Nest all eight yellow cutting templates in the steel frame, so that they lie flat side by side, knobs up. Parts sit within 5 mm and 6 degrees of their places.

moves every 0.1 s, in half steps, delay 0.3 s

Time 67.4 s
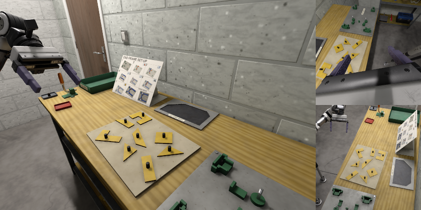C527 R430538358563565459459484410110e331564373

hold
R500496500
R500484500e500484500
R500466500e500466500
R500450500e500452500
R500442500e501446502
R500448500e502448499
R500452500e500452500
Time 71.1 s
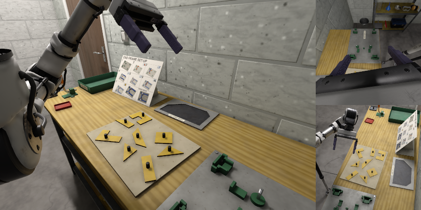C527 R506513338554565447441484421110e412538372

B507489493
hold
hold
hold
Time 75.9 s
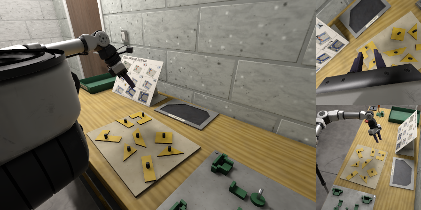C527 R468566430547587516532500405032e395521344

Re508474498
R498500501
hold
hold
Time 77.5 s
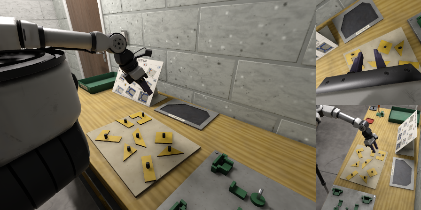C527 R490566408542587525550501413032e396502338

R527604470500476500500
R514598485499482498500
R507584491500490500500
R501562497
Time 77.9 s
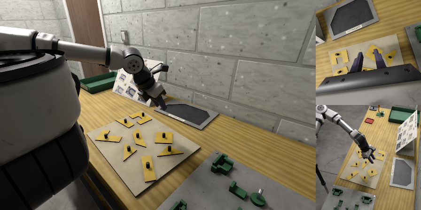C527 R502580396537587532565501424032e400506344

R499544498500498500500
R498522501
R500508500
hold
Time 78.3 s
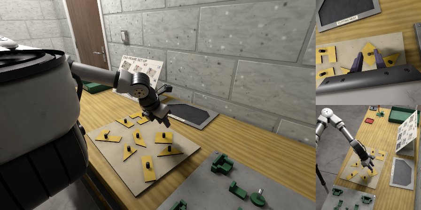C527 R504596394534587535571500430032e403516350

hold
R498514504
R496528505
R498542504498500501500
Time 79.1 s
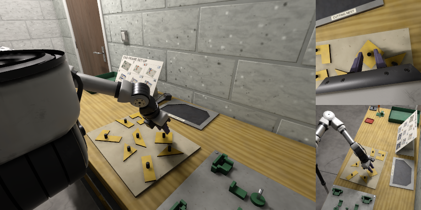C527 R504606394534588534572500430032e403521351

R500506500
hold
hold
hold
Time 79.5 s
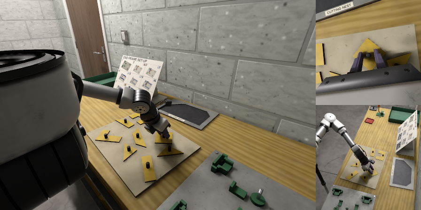C527 R504611394534588534571500430032e403526352

R500500500500500500468
hold
hold
hold
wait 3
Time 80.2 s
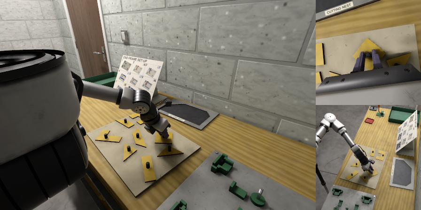C527 R504611394534588534572500430014e403526352

hold
R500478500e504478500
R501456506500498500500e503460498
R503432528500492500500
R508426553500486500500
R512438576500474500500
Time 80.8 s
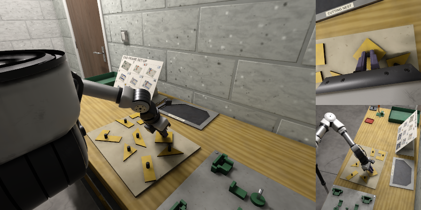C527 R504610394534588534572500430012e403525352

R513462590501466502500
R513482594503460501500
R513492597502458499500
R513498597502458499500
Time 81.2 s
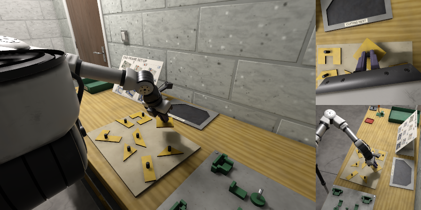C527 R505596405529588538580499440012e407517354

R513500597500458500500
R513500597501458502500
R512498595503458501500
R512500595503460501500
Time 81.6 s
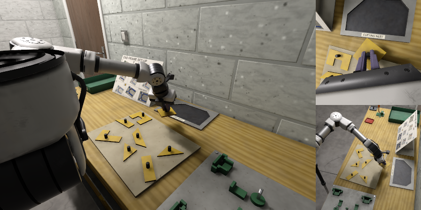C527 R508594425517588545594499465012e417518362

R512506595502460499500
R512516595502462499500
R511528591503466501500
R509544571501478502500
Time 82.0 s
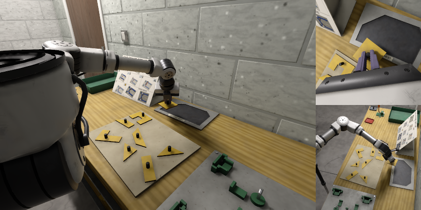C527 R510594441505588548599500489012e432522369

R507556547501488502500
R503552524
R501540509
R498524501
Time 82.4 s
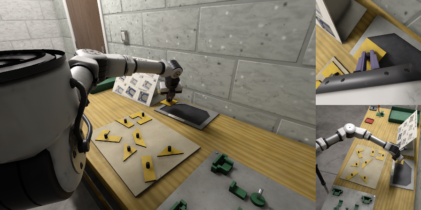C527 R512601460494588547599500513012e449529374

hold
hold
hold
hold
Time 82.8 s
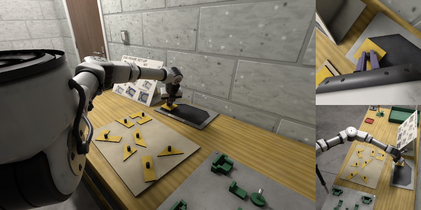C527 R512608462493588548599500514012e453534374

R500502500
R498506501
R497508502499500498500
R497508502
R499506503
R500508500
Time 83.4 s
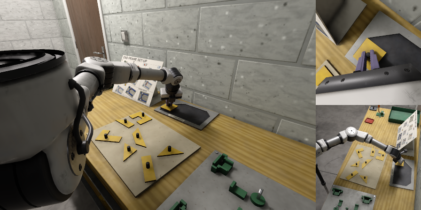C527 R512609462493588548599500514012e453534374

R500508500
R500508500
R498508501
R500508500
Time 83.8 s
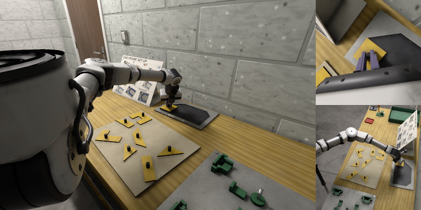C527 R512610462494588547599499514012e453535374

R498508501
R498506501
R497506499
hold
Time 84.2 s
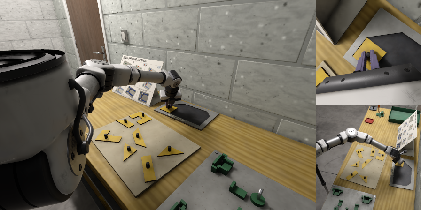C527 R512612462494588547599499514012e453536374

hold
R500502500500500500520
hold
hold
hold
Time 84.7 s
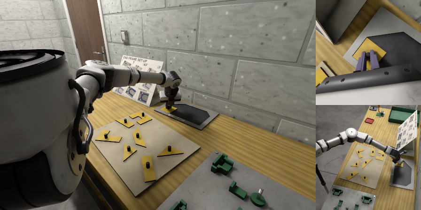C527 R511613462494588547599499514012e453537374

hold
hold
hold
hold
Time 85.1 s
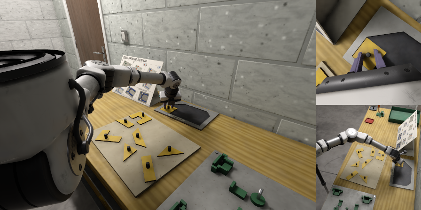C527 R511613462494588547599499514032e453537374

R500480500
R498458497
R489432481500498500500
R478426459499496498500
R464440431499486498500e436438486
R452464410498476501500e433446481
R445486395498468501500
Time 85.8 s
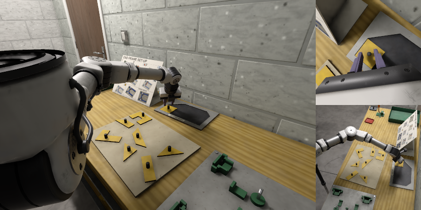C527 R511606461494588547599499514032e450533374

R443496392498466501500
R442500390498464501500
R441502391498462501500
R442502390498462501500
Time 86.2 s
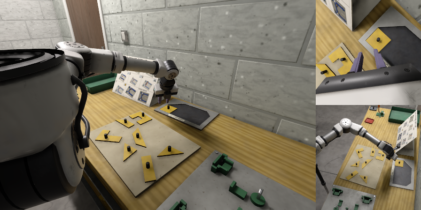C527 R502597445488588546596499527032e437522371

R442502390498462501500
R444502389498462501500
R444502389498462501500
R444502389498462501500
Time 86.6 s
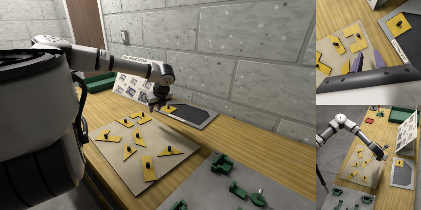C527 R491597423477588542587499550032e426518366

R442502390498462501500
R446504392497464499500
R449506398499470498500
R456512410500480500500
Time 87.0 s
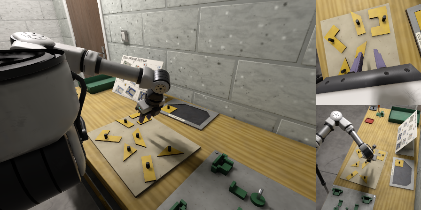C527 R480597401467588534571500570032e418515361

R465516428498488501500
R477522453
R487524473
R495516487
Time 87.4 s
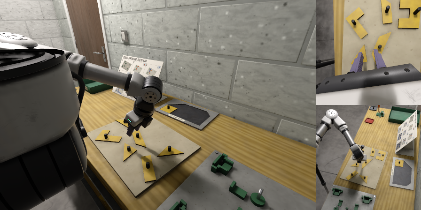C527 R471598383462588528557499582032e409515356

hold
hold
hold
R500512500
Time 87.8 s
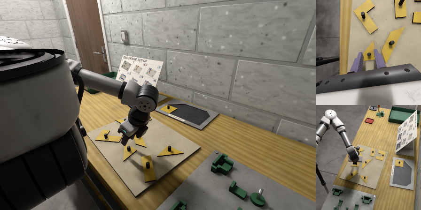C527 R467602374460588525554500584032e407517354

R500526500
R499536498
R500538500
R500532500
R500524500
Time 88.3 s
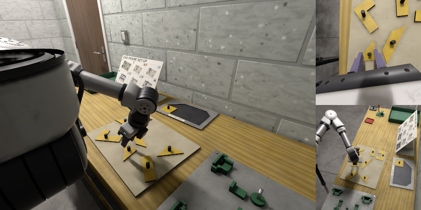C527 R467604374460588525554500584032e407518355

hold
R500504500
hold
hold
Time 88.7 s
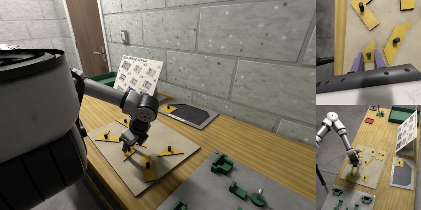C527 R467611374460588525554501584032e408522356

R500500500500500500468
hold
hold
hold
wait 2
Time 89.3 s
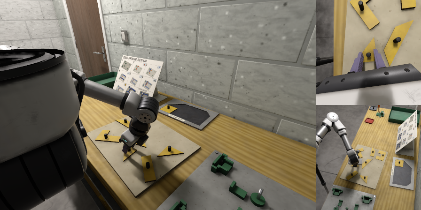C527 R467611374460588525554500584024e408523356

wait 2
R500480500
R503458505500502500500
R516436528500506500500
R531432556500512500500
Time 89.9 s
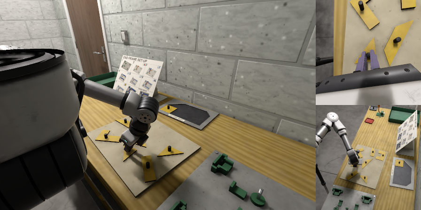C527 R467611374460588525554500584012e408523356

R546448582500526500500
R554470596500540500500
R559488600502550499500
R560494599502554499500
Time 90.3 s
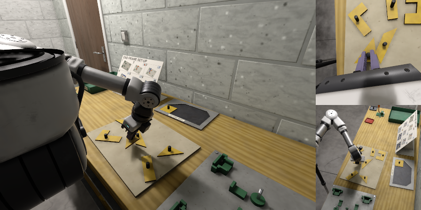C527 R470600379461588527558500582012e409516356

R560498599502556499500
R560500599502556499500
R559502597502556499500
R559502597502556499500
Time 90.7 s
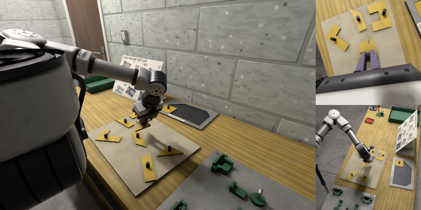C527 R482596401473588538582501557012e415514359

R559500597500556500500
R561500596500556500500
R560500595502556499500
R560502595502556499500
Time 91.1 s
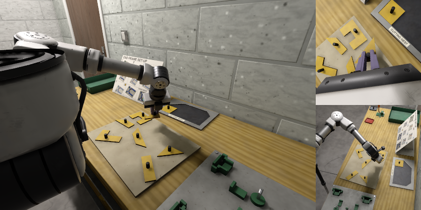C527 R494596420489588546598500522012e420515363

R559502593501556497500
R561502592501554497500
R559504593502554499500
R561506592500554500500
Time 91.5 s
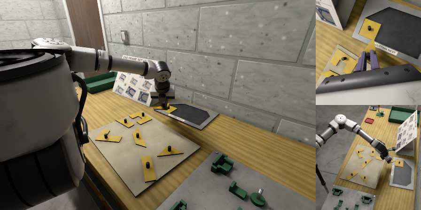C527 R506596439507588546599500484012e427520367

R560516595500548500500
R557528589502538499500
R542548568503522501500
R525558543503510501500
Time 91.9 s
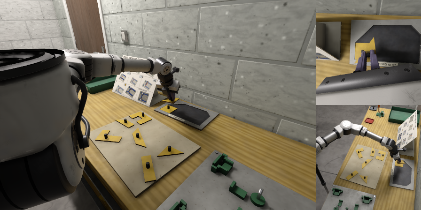C527 R518596458524588540586499450012e438528372

R509556520
R502544508500500500500
R500526500
R502510499
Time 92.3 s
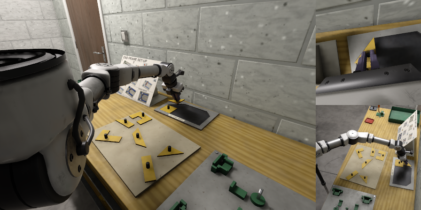C527 R525606470530588537578500438012e457539375

hold
hold
hold
R500502500
R500504500
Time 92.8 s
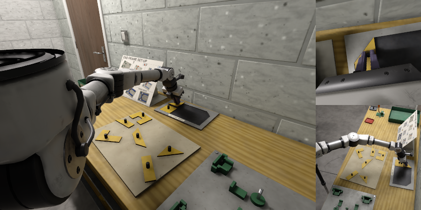C527 R525610471530588537578499438012e460542374

R500506500
R500506500
R500506500
R500506500
R498508501
